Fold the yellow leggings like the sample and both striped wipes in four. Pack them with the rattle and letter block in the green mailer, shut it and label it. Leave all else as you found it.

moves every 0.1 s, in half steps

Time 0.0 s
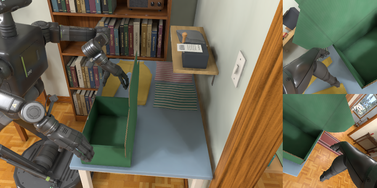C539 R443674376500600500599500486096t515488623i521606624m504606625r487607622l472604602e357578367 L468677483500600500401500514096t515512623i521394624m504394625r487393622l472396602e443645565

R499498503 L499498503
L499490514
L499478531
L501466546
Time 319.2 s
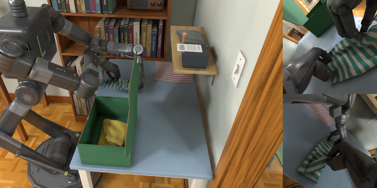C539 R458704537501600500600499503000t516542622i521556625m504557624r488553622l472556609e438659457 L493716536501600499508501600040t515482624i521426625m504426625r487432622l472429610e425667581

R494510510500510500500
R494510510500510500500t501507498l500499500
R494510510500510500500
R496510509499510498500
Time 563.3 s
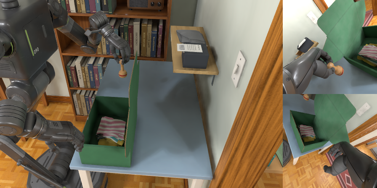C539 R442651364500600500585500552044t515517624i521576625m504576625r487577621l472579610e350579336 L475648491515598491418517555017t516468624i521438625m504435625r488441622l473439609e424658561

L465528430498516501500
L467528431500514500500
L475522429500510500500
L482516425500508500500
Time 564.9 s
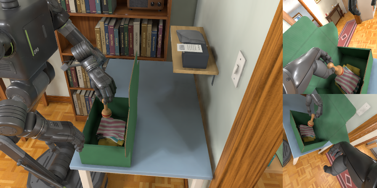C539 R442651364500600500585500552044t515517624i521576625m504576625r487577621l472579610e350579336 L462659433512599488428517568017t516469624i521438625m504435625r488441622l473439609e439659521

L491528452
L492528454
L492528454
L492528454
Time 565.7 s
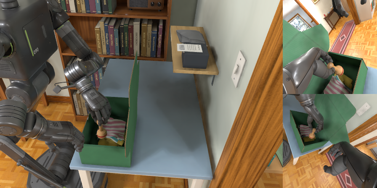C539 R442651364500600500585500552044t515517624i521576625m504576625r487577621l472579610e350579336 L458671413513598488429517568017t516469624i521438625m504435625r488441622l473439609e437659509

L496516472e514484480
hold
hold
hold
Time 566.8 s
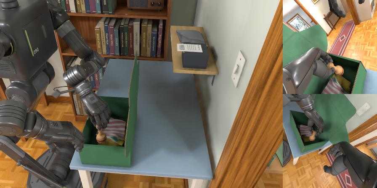C539 R442651364500600500585500552044t515517624i521576625m504576625r487577621l472579610e350579336 L458674409513598488429518568017t516469624i521438625m504435625r488441622l473439609e439657507

L500514500e508494502
L500532500e516488507
L501542502e520486511
L501544502e519486510
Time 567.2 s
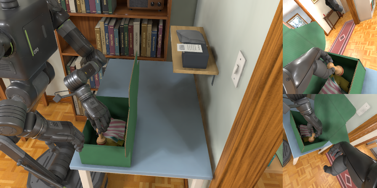C539 R442651364500600500585500552044t515517624i521576625m504576625r487577621l472579610e350579336 L458680409513598488429518568017t516469624i521438625m504435625r488441622l473439609e441655509

L498542501e507496505
L498542501e495504503
L498542501e488510502
L500542500e487510501
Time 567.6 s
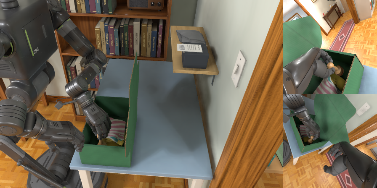C539 R442651364500600500585500552044t515517624i521576625m504576625r487577621l472579610e350579336 L457689408513598488429518568017t516469624i521438625m504435625r488441622l473439609e441656510

L500532500e490510499
L499522503e493508500
L499516503e495504499
L501516502
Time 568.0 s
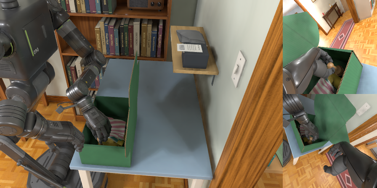C539 R442651364500600500585500552044t515517624i521576625m504576625r487577621l472579610e350579336 L457694408513598488429518568017t516469624i521438625m504435625r488441622l473439609e440657511

L501516502
L501516502
Lt499491497
hold
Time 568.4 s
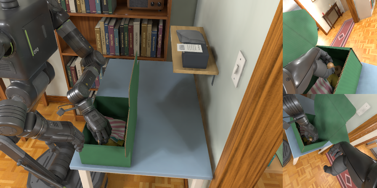C539 R442651364500600500585500552044t515517624i521576625m504576625r487577621l472579610e350579336 L457696408513598488429518568017t515469624i521438625m504435625r488441622l473439609e439658511

hold
L499498503
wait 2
L501502502
L501504502
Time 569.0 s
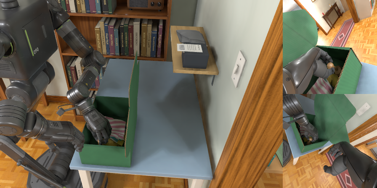C539 R442651364500600500585500552044t515517624i521576625m504576625r487577621l472579610e350579336 L457697408513598488429518568017t515469624i521438625m504435625r488441622l473439609e439658511

L500504500
hold
L499502503
hold
hold
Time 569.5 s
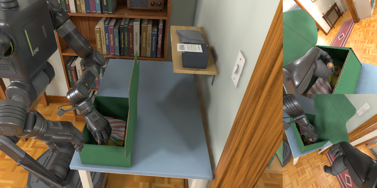C539 R442651364500600500585500552044t515517624i521576625m504576625r487577621l472579610e350579336 L457697408513598488429518568017t514468624i521438625m504435625r488441622l473439609e438658511

L501504502
L501506502t501491498i499504499m501506498
hold
L499506503
hold
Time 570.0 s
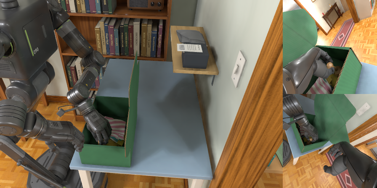C539 R442651364500600500585500552044t515517624i521576625m504576625r487577621l472579610e350579336 L457697408513598488429518568017t515468624i521438625m504435625r488441622l473439609e438658511

hold
hold
Lt501496499i500502500m500503499
L500500504t499500500i501500500m500501500
Lt500501500i500499500m500499500r500499500l500499500
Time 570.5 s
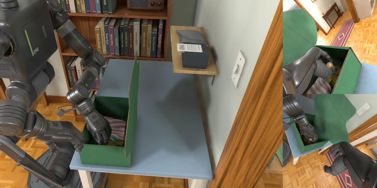C539 R442651364500600500585500552044t515517624i521576625m504576625r487577621l472579610e350579336 L457697408513598488429518568018t515468624i521437626m504434625r488441622l473439609e438658511

L501496502i500500499m500501500
Li499499500m500499500r500499500l500499500
Lt500501500i500498500m500499500r500498500l500498500
L501498502t500508500i500492500m500492499r500490500l500491500
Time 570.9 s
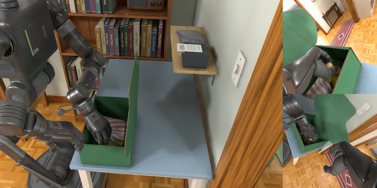C539 R442651364500600500585500552044t515517624i521576625m504576625r487577621l472579610e350579336 L457697408513598488429518568022t515470624i521435625m504432626r488439622l473437609e438658511

Lt500513500i500488500m500489499r500484500l500486500
Li500490500m500492500
Lm500498500r500492500l500491500
hold
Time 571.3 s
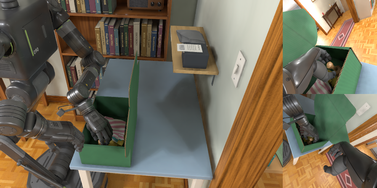C539 R442651364500600500585500552044t515517624i521576625m504576625r487577621l472579610e350579336 L457697408513598488429518568044t515482624i521424625m504424625r488424622l473422610e438658511

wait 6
L501496502t500501500i500499500m500499500r500499500l500499500
L501486502
L502474503
L502466503
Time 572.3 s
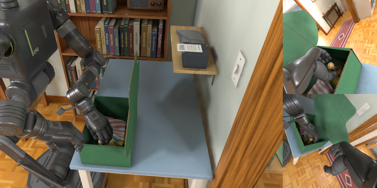C539 R442651364500600500585500552044t515517624i521576625m504576625r487577621l472579610e350579336 L457695408513598488429518568045t515483624i521423625m504423625r488423622l473420610e439658511

L502466503
L503464501
L504464502t500503500i500497500m500497500r500497500l500497500
L503460510t500504500i500496500m500496500r500496500l500496500e517486497
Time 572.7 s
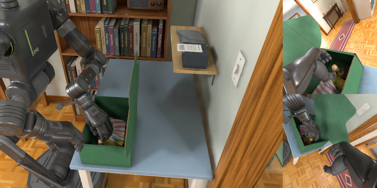C539 R442651364500600500585500552044t515517624i521576625m504576625r487577621l472579610e350579336 L458688408513598488429518568047t515484624i521422625m504422625r488422622l473420610e441656510

L504458516e520484502
L506452519
L506452519
L506452519
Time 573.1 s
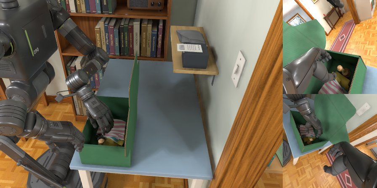C539 R442651364500600500585500552044t515517624i521576625m504576625r487577621l472579610e350579336 L458681411513598488429518568053t514487624i521419625m504419625r488419622l473416610e444654512

L506456519
L505470513
hold
hold
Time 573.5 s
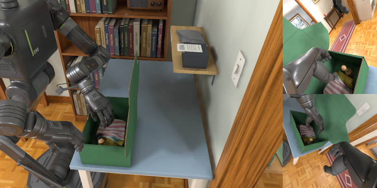C539 R442651364500600500585500552044t515517624i521576625m504576625r487577621l472579610e350579336 L459674414513598488429518568053t514487624i521419625m504419625r488419622l473416610e446652513

hold
L505484529500498500500
L510470559
L515460579500498500500e519488561
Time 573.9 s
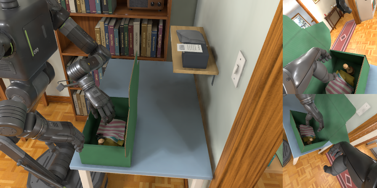C539 R442651363500600500585500552044t515517624i521576625m504576625r487577621l472579610e350579336 L460672417513598488428518568053t514487624i521419625m504419625r488419622l473416610e447652517

L514462577500498500500e518486559
L514460577500496500500e515484558
L513462575
L513462575501498502500
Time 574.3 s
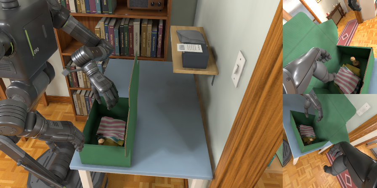C539 R442651364500600500585500552044t515517624i521576625m504576625r487577621l472579610e350579336 L463663434514598488427518566053t514487624i521419625m504419625r488419622l473416610e450649530

L514464577501498502500
L515470583500496500500
L515478591500496500500
L513482596500496500500e488476592
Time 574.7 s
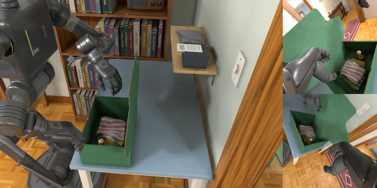C539 R442651364500600500585500552044t515517624i521576625m504576625r487577621l472579610e350579336 L465658447514598488426518565053t514487624i521419625m504419625r488419622l473416610e449646544

L513484596
L515484595501496502500
L514484593501496502500
L514484593500496500500
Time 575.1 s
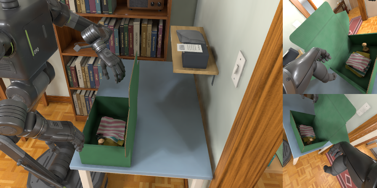C539 R442651364500600500585500552044t515517624i521576625m504576625r487577621l472579610e350579336 L468655466513598489424518563053t514487624i521419625m504419625r488419622l473416610e444640563

L517482594500496500500
L522478587500492500500
L530472580500488500500
L535470574500484500500
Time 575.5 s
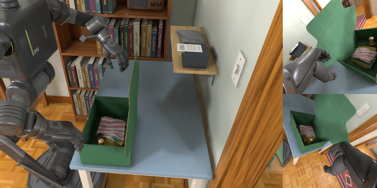C539 R442651364500600500585500552044t515517624i521576625m504576625r487577621l472579610e350579336 L472650486514598489421518559053t514487624i521419625m504419625r488419622l473416610e436631580

L539470572500484500500
L538470570500484500500
L537468573501484502500e468444546
L536468571501484502500
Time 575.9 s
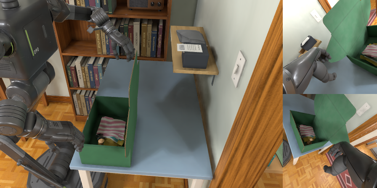C539 R442651364500600500585500552044t515517624i521576625m504576625r487577621l472579610e350579336 L478645498515598491416518551053t514487624i521419625m504419625r488419622l473416610e429621590

L537468573500484500500
L536470571500486500500
L540470569500484500500
L557468551497480499500
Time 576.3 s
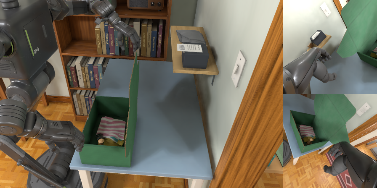C539 R442651364500600500585500552044t515517624i521576625m504576625r487577621l472579610e350579336 L486638514516598493410517541053t514487624i521419625m504419625r488419622l473416610e422612597

L577466530496476498500
L590464516494474497500
L592464512494474497500
L590464513494474497500
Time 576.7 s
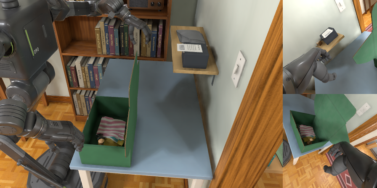C539 R442651364500600500585500552044t515517624i521576625m504576625r487577621l472579610e350579336 L502631518518598492405520524053t514487624i521419625m504419625r488419622l473416610e430615592

L590464516494474497500
L588464517495474496500
L587464515495474496500
L589464514493474495500
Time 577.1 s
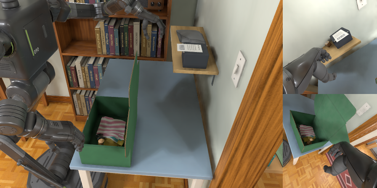C539 R442651364500600500585500552044t515517624i521576625m504576625r487577621l472579610e350579336 L520624521522597491403522507053t514487624i521419625m504419625r488419622l473416610e441617583

L589466514493474495500e549490456
L581478509493476495500
L573490499494480494500
L569498495494482494500
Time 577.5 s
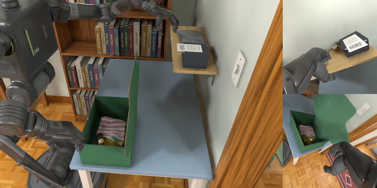C539 R442651364500600500585500552044t515517624i521576625m504576625r487577621l472579610e350579336 L536620523526596490404525490053t514487624i521419625m504419625r488419622l473416610e450616574

L569500495492484493500
L569498495492484493500
L567500496492484493500
L566498495492482493500
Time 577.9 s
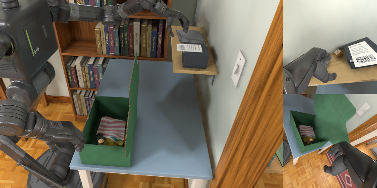C539 R442651364500600500585500552044t515517624i521576625m504576625r487577621l472579610e350579336 L550620521530595488406527478053t514487624i521419625m504419625r488419622l473416610e456616565

L568500494492482493500
L568498494493482495500
L566500495494484494500
L553504495495490496500
